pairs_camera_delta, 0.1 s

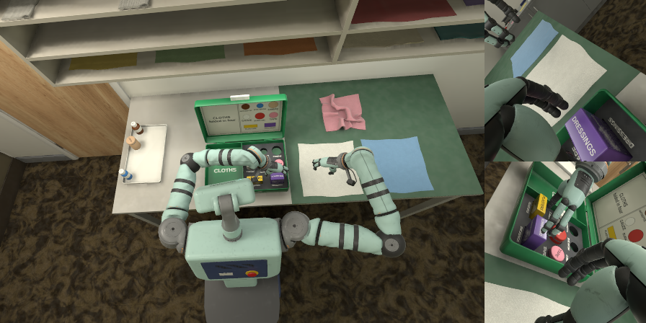R 340 37 1078, 7 39 92, -91 -36 22, 48, tips 13 9 104, 18 69 106, 3 70 105. L 151 58 1161, 7 39 92, -100 6 5, 70, tips 12 2 104, 18 -81 105, 3 -81 105. Base. Camera 1209, -7 -39 -92

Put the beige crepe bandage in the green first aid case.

R: position x=-1 y=+0 z=+0 rotation rx=+0.0 ry=+0.1 rz=+0.0 grip=+1 thumb thumb_x=+0 thumb_y=+0 thumb_z=+0 index index_x=+0 index_y=+0 index_z=+0 middle middle_x=+0 middle_y=+0 middle_z=+0 | L: position x=-29 y=-1 z=-6 rotation rx=-0.2 ry=-0.3 rz=-0.4 grip=-2 thumb thumb_x=+0 thumb_y=-1 thumb_z=+0 index index_x=+0 index_y=+1 index_z=+0
